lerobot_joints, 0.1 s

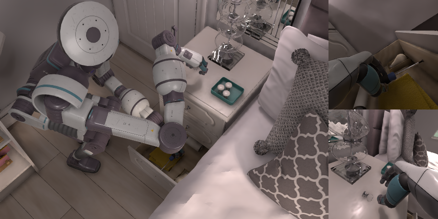R joints 125 5 -74 119 40 -115 116, 650 237 735, 15 28 -95, 96 -28 7, 38, tips 21 29 153, 34 87 154, 9 88 154. L joints 31 17 -27 110 0 -36 9, 590 22 191, 23 -12 -97, -88 41 -26, 25, tips 21 -34 153, 33 -78 154, 9 -80 154. Torso joints 86. Base. Camera 793 -896 2018, -15 55 -82, 97 23 -3
{"right_j1.pos": 124.9, "right_j2.pos": 4.5, "right_j3.pos": -74.4, "right_j4.pos": 118.9, "right_j5.pos": 39.6, "right_j6.pos": -115.0, "right_j7.pos": 115.6, "right_grip.pos": 32, "right_thumb_x.pos": 21.4, "right_thumb_y.pos": 28.9, "right_thumb_z.pos": 152.7, "right_index_x.pos": 34.0, "right_index_y.pos": 87.3, "right_index_z.pos": 154.2, "right_middle_x.pos": 8.6, "right_middle_y.pos": 87.5, "right_middle_z.pos": 154.3, "left_j1.pos": 30.9, "left_j2.pos": 16.6, "left_j3.pos": -27.0, "left_j4.pos": 109.6, "left_j5.pos": 0.4, "left_j6.pos": -36.5, "left_j7.pos": 9.0, "left_grip.pos": 21, "left_thumb_x.pos": 21.1, "left_thumb_y.pos": -33.7, "left_thumb_z.pos": 153.0, "left_index_x.pos": 32.9, "left_index_y.pos": -77.6, "left_index_z.pos": 154.3, "left_middle_x.pos": 9.3, "left_middle_y.pos": -80.0, "left_middle_z.pos": 154.0, "t1.pos": 86.2, "forward.pos": 0.0, "left.pos": 0.0, "turn_left.pos": 0.0}

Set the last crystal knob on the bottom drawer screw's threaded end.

{"right_j1.pos": 132.2, "right_j2.pos": 1.8, "right_j3.pos": -80.0, "right_j4.pos": 117.4, "right_j5.pos": 49.7, "right_j6.pos": -115.3, "right_j7.pos": 130.7, "right_grip.pos": 32, "right_thumb_x.pos": 21.5, "right_thumb_y.pos": 29.0, "right_thumb_z.pos": 152.8, "right_index_x.pos": 33.3, "right_index_y.pos": 87.8, "right_index_z.pos": 154.2, "right_middle_x.pos": 8.6, "right_middle_y.pos": 88.0, "right_middle_z.pos": 154.2, "left_j1.pos": 30.9, "left_j2.pos": 16.6, "left_j3.pos": -27.1, "left_j4.pos": 109.7, "left_j5.pos": 0.6, "left_j6.pos": -36.6, "left_j7.pos": 9.1, "left_grip.pos": 8, "left_thumb_x.pos": 25.9, "left_thumb_y.pos": -72.8, "left_thumb_z.pos": 138.0, "left_index_x.pos": 30.7, "left_index_y.pos": -60.4, "left_index_z.pos": 148.2, "left_middle_x.pos": 8.3, "left_middle_y.pos": -63.3, "left_middle_z.pos": 147.4, "t1.pos": 85.9, "forward.pos": -0.1, "left.pos": -0.1, "turn_left.pos": 0.0}
